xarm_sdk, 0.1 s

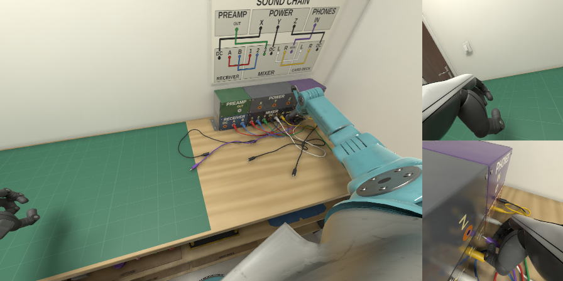R 468 -722 13, 52 12 -85, -33 -89 -32, 0, tips 19 40 104, 18 60 107, 7 45 62. L 525 242 119, 38 -28 -88, -90 -32 -29, 12, tips 17 -28 107, 17 -66 108, 6 -44 74. Base. Head -33 45. Camera 150 -44 509, 59 -39 -71, -55 -84 0
right.set_servo_cartesian([467.7, -722.2, 13.3, -159.0, -24.9, -29.6])
right.set_gripper_position(0)
right.move_thumb(18.8, 40.4, 104.3)
right.move_index(18.2, 59.9, 107.4)
right.move_middle(6.6, 45.1, 62.4)
left.set_servo_cartesian([525.1, 242.1, 119.1, -161.8, -22.1, -77.7])
left.set_gripper_position(105)
left.move_thumb(17.5, -28.1, 106.7)
left.move_index(17.5, -66.2, 107.8)
left.move_middle(6.0, -43.6, 73.8)
base.move(0.0, 0.0, 0.0)
head.move(-33.1, 45.0)

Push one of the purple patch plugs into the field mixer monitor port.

right.set_servo_cartesian([462.8, -720.2, 12.8, -158.5, -24.6, -29.8])
right.move_thumb(22.2, 64.1, 86.4)
right.move_index(24.2, 34.7, 88.5)
right.move_middle(6.6, 45.1, 62.5)
left.set_servo_cartesian([525.3, 241.6, 119.3, -161.8, -22.1, -77.6])
left.set_gripper_position(103)
left.move_thumb(16.7, -28.0, 106.7)
left.move_index(17.1, -66.4, 107.6)
left.move_middle(5.7, -43.9, 73.8)
head.move(-33.2, 45.0)
